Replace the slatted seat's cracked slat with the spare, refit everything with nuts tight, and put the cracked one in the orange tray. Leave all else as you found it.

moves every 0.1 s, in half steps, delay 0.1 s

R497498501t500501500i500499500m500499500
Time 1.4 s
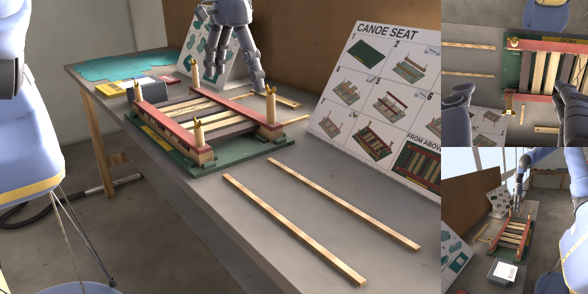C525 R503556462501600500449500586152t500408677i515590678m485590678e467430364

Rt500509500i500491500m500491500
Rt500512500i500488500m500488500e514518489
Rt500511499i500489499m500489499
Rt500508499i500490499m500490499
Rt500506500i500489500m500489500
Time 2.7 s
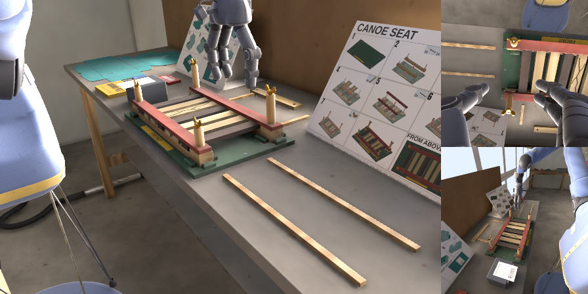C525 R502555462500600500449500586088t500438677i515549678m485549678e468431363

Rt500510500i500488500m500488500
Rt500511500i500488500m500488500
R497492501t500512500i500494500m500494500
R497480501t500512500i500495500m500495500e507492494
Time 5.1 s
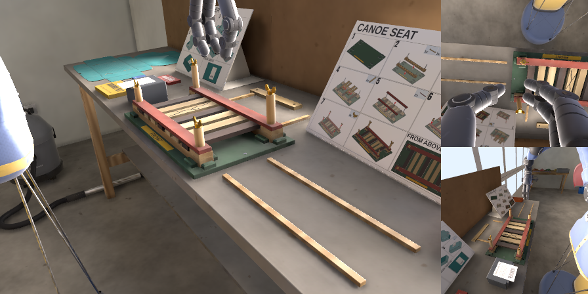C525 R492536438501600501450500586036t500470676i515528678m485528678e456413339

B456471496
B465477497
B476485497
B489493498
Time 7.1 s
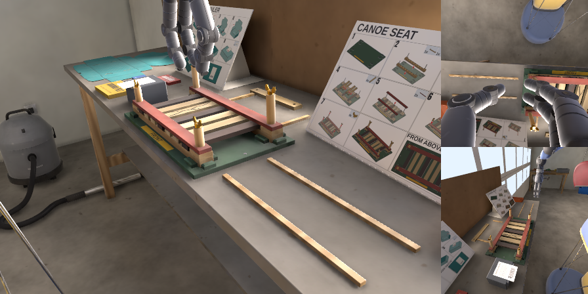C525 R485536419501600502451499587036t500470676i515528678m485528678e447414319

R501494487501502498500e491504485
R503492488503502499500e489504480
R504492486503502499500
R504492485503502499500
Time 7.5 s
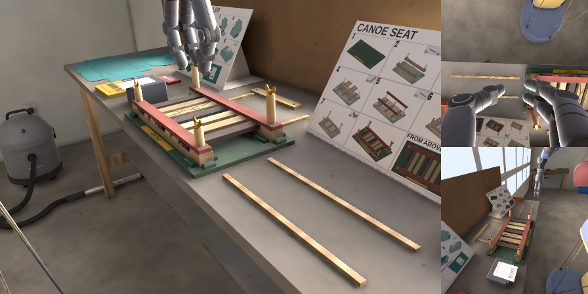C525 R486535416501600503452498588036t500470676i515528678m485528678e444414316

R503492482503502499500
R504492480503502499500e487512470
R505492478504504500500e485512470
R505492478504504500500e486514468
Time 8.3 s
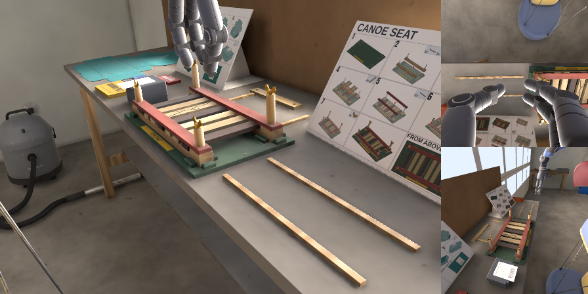C525 R489533407502599510455492589036t500470676i515528678m485528678e438419303

R505494474504504500500e484524462
R504496476504502500500e484524461
R504498476507502499500e484528461
R502496475507502499500
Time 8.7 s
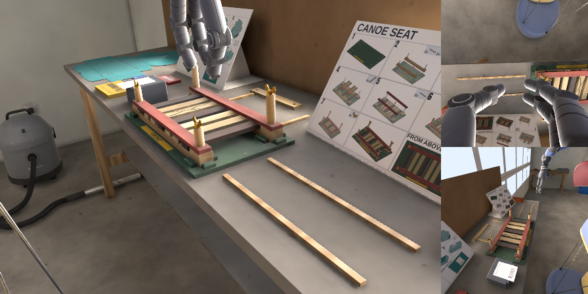C525 R490532402502599513457489590036t500470676i515528678m485528678e435422297

R501498472506502501500
R503500473506502501500e484534461
R504500476507502499500e482534460
R501500477507502499500e482536460
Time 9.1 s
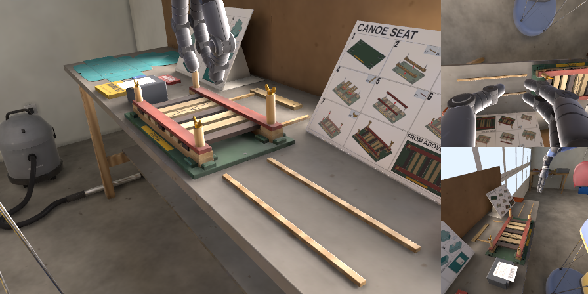C525 R492533396502598520458483589036t500470676i515528678m485528678e430430287

R499502478508502501500e485540459
R501506478508500501500e486544457
R500506480509500499500e487546460
R499508482509500499500e487548460
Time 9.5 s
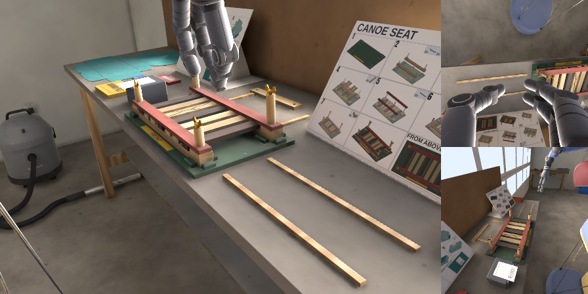C525 R492534391502596526459477588036t500470676i515528678m485528678e427438279

R498508484509500499500
R497510486510498502500
R498512488510498502500
R498514490511498500500
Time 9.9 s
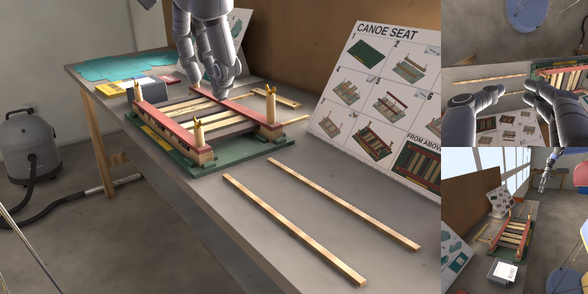C525 R493537388501594534459470586036t500470676i515528678m485528678e425449271

R496514494509496499500
R494514498511496500500
R497516501511496500500e498560473
R496516505511496500500e504566476
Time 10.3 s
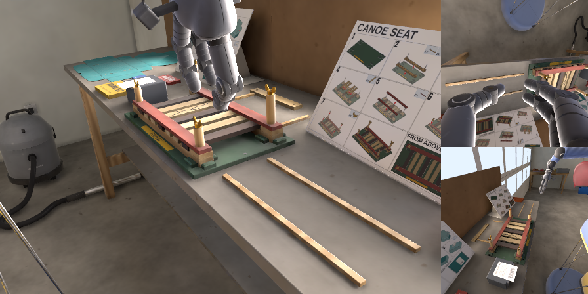C525 R492540387500592540457464583036t500470676i515528678m485528678e424457266

R495516507510494502500e507562479
R496516509510492502500e508560482
R494518513511492500500e507562483
R495518517511492500500e509562484
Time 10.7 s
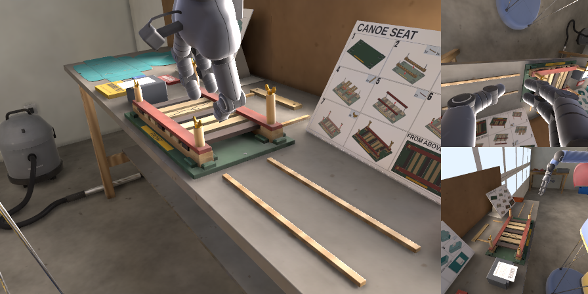C525 R492545389496588548453456576036t500470676i515528678m485528678e426473261

R493518521511492500500e511558490
R494518524511492500500e514558493
R494516528511490500500e517554496
R494514530509490499500e520550500
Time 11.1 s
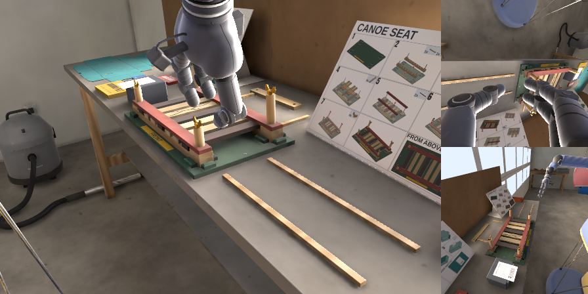C525 R491548392493584554449451571036t500470676i515528678m485528678e429483260

R492516534509488499500e522550501
R491514535509488499500e523548503
R492512538509488499500e524546504
R492510540510486498500e525542508
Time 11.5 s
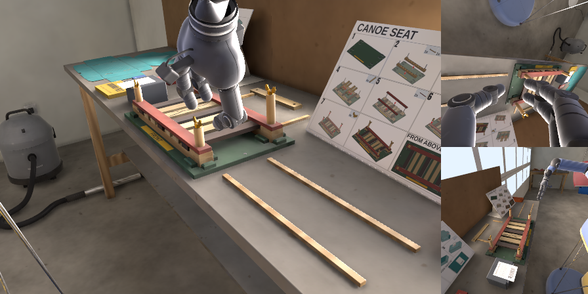C525 R490552399489580559443446563036t500470676i515528678m485528678e434495261

R491510542510486498500e526540511
R489510545510486498500e527536514
R488508547510486498500
R488506547508484497500
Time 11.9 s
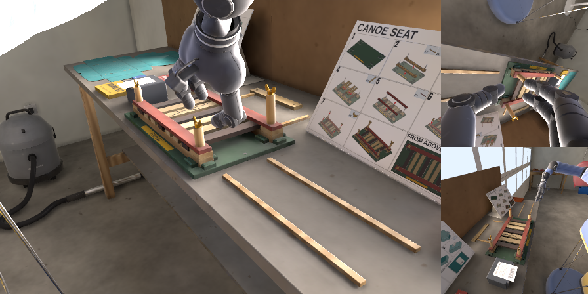C525 R488555410483576563436443551036t500470676i515528678m485528678e443506265

R487504546507484499500
R488504549505484498500e538528523
R485502550506484496500e537520525
R483500556507482494500e539520530
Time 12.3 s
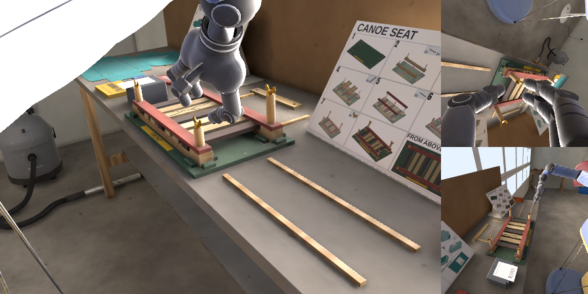C525 R487556417478574564431442543036t500470676i515528678m485528678e449512269

R482500557507482494500e543518532
R485498550504482495500e540512533
R483498549504482495500e538508534
R480496550505482493500e540506533
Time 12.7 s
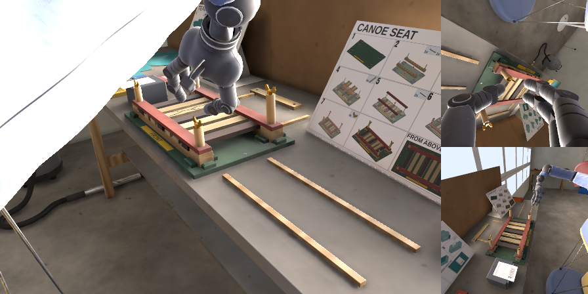C525 R483557430471572563423443529036t500470676i515528678m485528678e461516278

R480494550503482493500e541504537
R480496546502484494500e535502535
R481494544502484494500e533496534
R482492542503484493500e534494532
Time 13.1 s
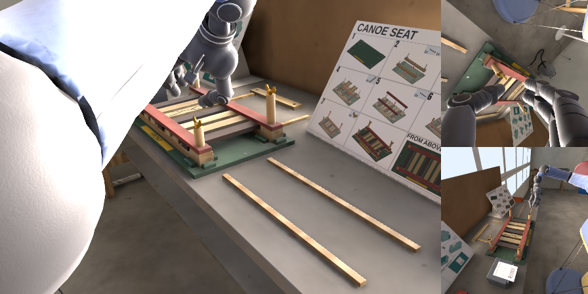C525 R480556438467572561418446520036t500470676i515528678m485528678e468517285

R482494542501484492500e532490536
R480494541501484494500e532488538
R481492540501484494500e534486537
R482492538499484491500e532482538
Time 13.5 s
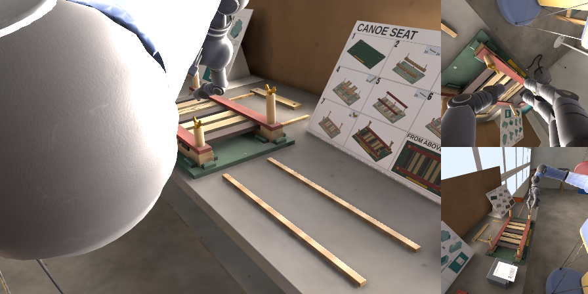C525 R477555447464573558414450509036t500470676i515528678m485528678e475514293

R483492534499484491500e528480536
R482494531499484493500e526476535
R483494530499486493500e523476534
R484492528498486490500e524478534
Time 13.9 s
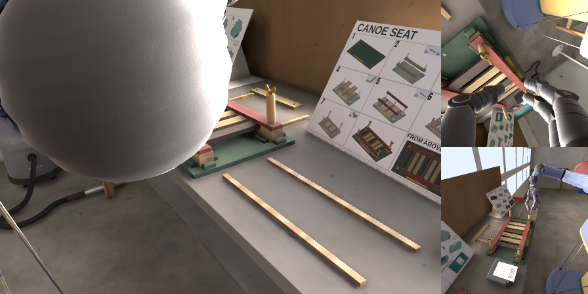C525 R473555454461576552411455498036t500470676i515528678m485528678e483509304

R484492528498486490500e523474534
R484494526497488492500e520470530
R485492524499488493500e515472530
R487494520497488492500e516470529
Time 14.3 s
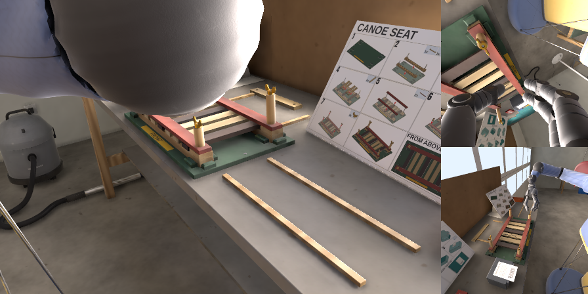C525 R471554459461579548409460492036t500470676i515528678m485528678e487504310

R488496519497488492500e514470528
R488494517497488492500e512472527
R488494517497488492500e512472527
R489494515497490492500e509468525
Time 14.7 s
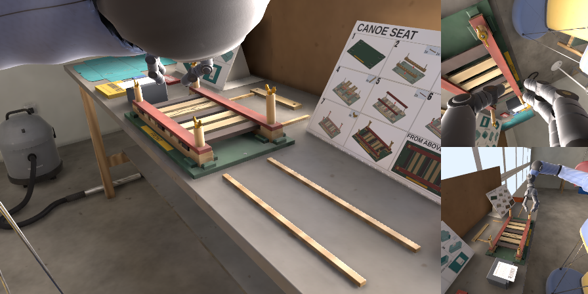C525 R469553463462582542408465483036t500470676i515528678m485528678e491496318

R489494515497490492500e508468521
R491496511497492492500e505472524
R493494510497492492500e505474524
R493494510497492492500e505474519
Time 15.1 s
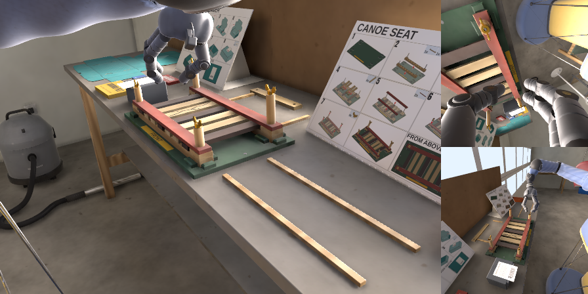C525 R467553465464585538407470478036t500470676i515528678m485528678e493489324

R492494508496492494500e504474517
R492494508496492494500e503474519
R495496507496494494500e502476516
R495496507497494492500e502478516
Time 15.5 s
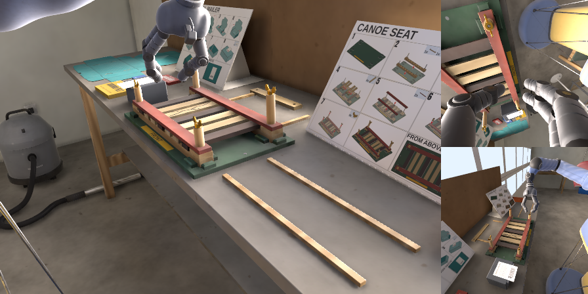C525 R467552467465587534407473474036t500470676i515528678m485528678e494483328

R495496507496494494500e503478514
R496494505498494495500e499478513
R496494505498496495500
R497496503498496495500
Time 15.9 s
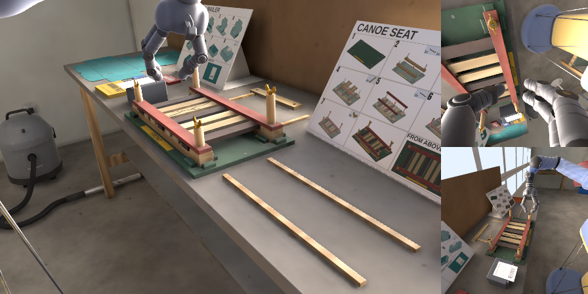C525 R467552468468589531407477471036t500470676i515528678m485528678e494478332

R497496503497496497500e500486511
R498496504497496497500e499482508
Re498488506
R497496501497498497500
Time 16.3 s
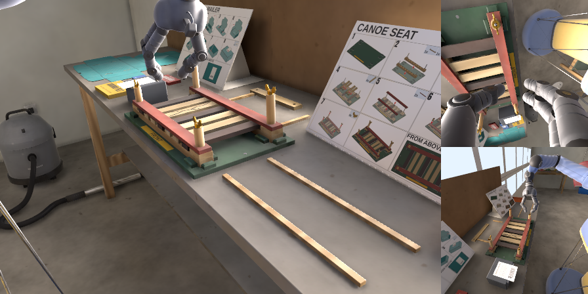C525 R467552468469591529408478469036t500470676i515528678m485528678e494475334

hold
R497496503499498497500
hold
Re496494498
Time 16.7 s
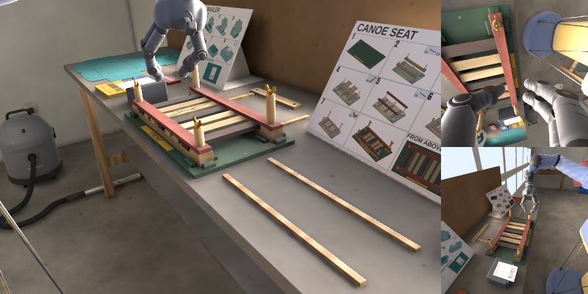C525 R467551468470591527408479468036t500470676i515528678m485528678e495474335

hold
hold
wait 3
R499498502499498497500
R502496501496496494500e501486509
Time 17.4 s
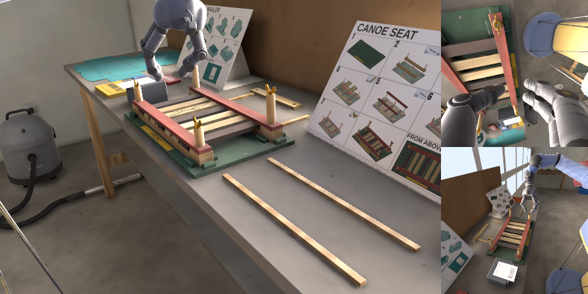C525 R467551468470591527408479468036t500470676i515528678m485528678e494472336

R504494502495494491500e497472516
R506494502493492491500e496462520
R510492502492490488500e493454525
R515490500491490485500e490448533
